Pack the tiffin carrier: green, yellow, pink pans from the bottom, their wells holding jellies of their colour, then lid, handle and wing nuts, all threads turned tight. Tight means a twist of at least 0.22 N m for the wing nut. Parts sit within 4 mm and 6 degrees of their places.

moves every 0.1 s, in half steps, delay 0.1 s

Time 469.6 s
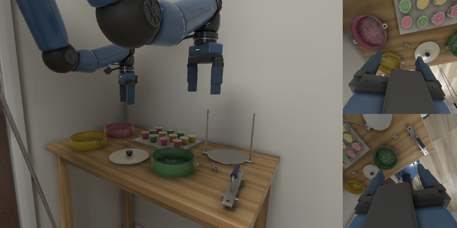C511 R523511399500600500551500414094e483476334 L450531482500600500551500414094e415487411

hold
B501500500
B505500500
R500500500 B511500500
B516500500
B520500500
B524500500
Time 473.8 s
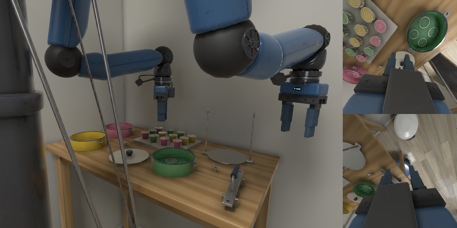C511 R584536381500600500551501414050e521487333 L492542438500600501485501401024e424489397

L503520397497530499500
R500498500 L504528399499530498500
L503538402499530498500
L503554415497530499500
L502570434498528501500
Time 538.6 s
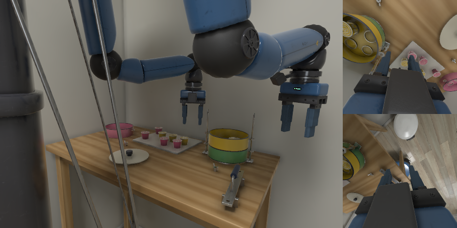C511 R584536381500600500551500414050e521487333 L520546450500600500402500521050e450492412

L481540586501530502500
L486560568503530501500
L492568545502524499500
L497558520502516499500
L498538505
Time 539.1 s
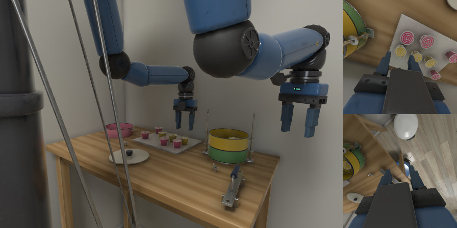C511 R584536381500600500551500414050e521487333 L516559470500600499411500546050e455491419

L500516500501502502500
hold
hold
L500500500
L500510500
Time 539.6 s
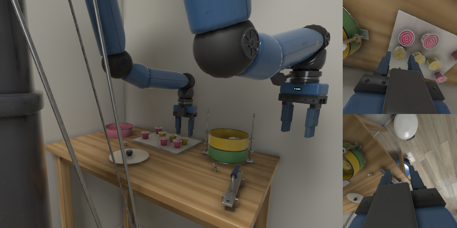C511 R584536381500600500551500414050e521487333 L515564471499600500413499549050e456490420

L500528500
L500534500
L500528500
L502516499
hold
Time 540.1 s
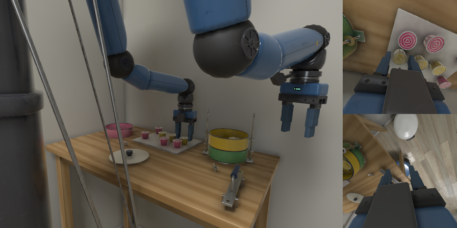C511 R584536381500600500551500414050e521487333 L515571471499600500413499549050e457490421

L500500500
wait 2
L500500500500500500497
L500500500500500500496
hold
L500498500500500500497
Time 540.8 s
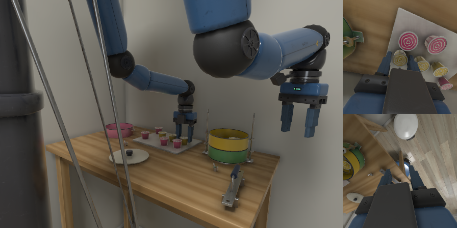C511 R584536381500600500551500414050e521487333 L516572471499600500413499549046e458490421

hold
L500500500500500500497
hold
hold
L500486500
L500464500
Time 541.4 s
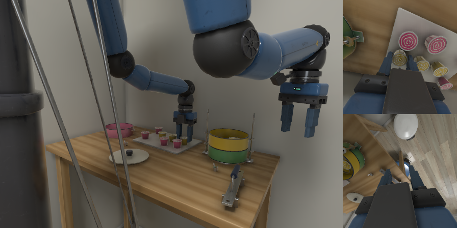C511 R584536381500600500551500414050e521487333 L516571471499600500413499549041e458490421

L510442497501492497500
L524426494502480499500
L535430493500470500500
L542446494498466501500
L544462493498464501497
